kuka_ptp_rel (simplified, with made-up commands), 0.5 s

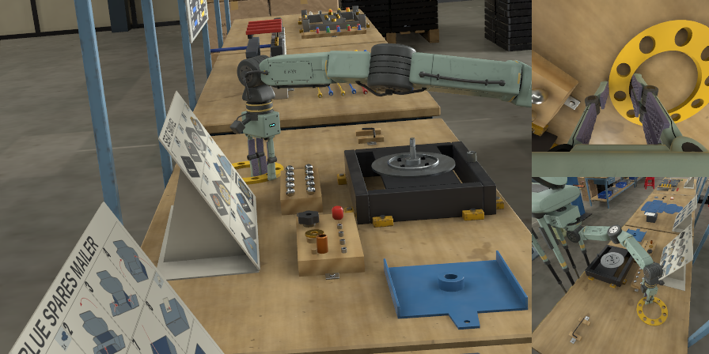R joints -3 103 109 48 67 85 -82, 871 -228 21, 0 0 -100, 65 -76 0, 36. Torso joints 618. Base. Camera 797 1758 614, 4 -96 -29, -100 -1 -9

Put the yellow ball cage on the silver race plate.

PTP_REL {A1 -0.33, A2 2.58, A3 -1.17, A4 -0.02, A5 -1.02, A6 2.68, A7 0.37}
GRIP(26.6)
